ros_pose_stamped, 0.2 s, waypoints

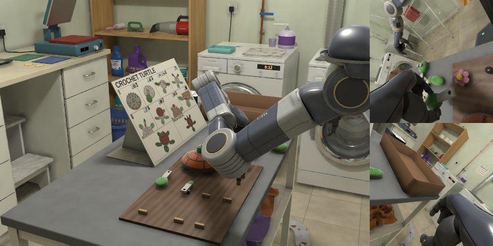R 325 -380 46, 28 -20 -94, 77 -54 34, 27, tips 15 18 124, 15 75 125, 6 44 74, -10 40 66, -21 39 60. L 487 4 79, 28 -16 -95, 59 81 4, 17, tips 15 -25 124, 15 -68 125, 7 -45 62, -10 -43 56, -22 -42 51. Base. Camera -176 1064 597, 59 -73 -35, -78 -63 0
right_pose: {position: {x: 0.3247, y: -0.3805, z: 0.0463}, orientation: {x: 0.873, y: 0.456, z: 0.078, w: 0.154}}
right_gripper: {position: 0.0266}
right_thumb: {thumb_x: 0.0153, thumb_y: 0.0179, thumb_z: 0.1243}
right_index: {index_x: 0.0152, index_y: 0.0755, index_z: 0.1253}
right_middle: {middle_x: 0.0065, middle_y: 0.0436, middle_z: 0.0737}
right_ring: {ring_x: -0.0098, ring_y: 0.0400, ring_z: 0.0658}
right_little: {little_x: -0.0211, little_y: 0.0389, little_z: 0.0597}
left_pose: {position: {x: 0.4866, y: 0.0039, z: 0.0789}, orientation: {x: 0.309, y: 0.937, z: -0.030, w: 0.161}}
left_gripper: {position: 0.0166}
left_thumb: {thumb_x: 0.0151, thumb_y: -0.0249, thumb_z: 0.1241}
left_index: {index_x: 0.0146, index_y: -0.0678, index_z: 0.1252}
left_middle: {middle_x: 0.0067, middle_y: -0.0451, middle_z: 0.0624}
left_ring: {ring_x: -0.0096, ring_y: -0.0428, ring_z: 0.0558}
left_little: {little_x: -0.0219, little_y: -0.0418, little_z: 0.0508}
base: {forward: 0.0000, left: 0.0000, turn_left: 0.000}

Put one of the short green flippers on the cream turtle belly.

right_pose: {position: {x: 0.3246, y: -0.3803, z: 0.0462}, orientation: {x: 0.873, y: 0.456, z: 0.078, w: 0.154}}
right_gripper: {position: 0.0268}
right_thumb: {thumb_x: 0.0153, thumb_y: 0.0178, thumb_z: 0.1243}
right_index: {index_x: 0.0152, index_y: 0.0763, index_z: 0.1253}
right_middle: {middle_x: 0.0065, middle_y: 0.0436, middle_z: 0.0738}
right_ring: {ring_x: -0.0099, ring_y: 0.0401, ring_z: 0.0657}
right_little: {little_x: -0.0209, little_y: 0.0388, little_z: 0.0598}
left_pose: {position: {x: 0.5097, y: -0.0441, z: 0.0791}, orientation: {x: 0.263, y: 0.950, z: -0.043, w: 0.165}}
left_gripper: {position: 0.0013}
left_thumb: {thumb_x: 0.0161, thumb_y: -0.0442, thumb_z: 0.1187}
left_index: {index_x: 0.0177, index_y: -0.0488, index_z: 0.1196}
left_middle: {middle_x: 0.0067, middle_y: -0.0451, middle_z: 0.0623}
left_ring: {ring_x: -0.0101, ring_y: -0.0424, ring_z: 0.0560}
left_little: {little_x: -0.0215, little_y: -0.0419, little_z: 0.0508}
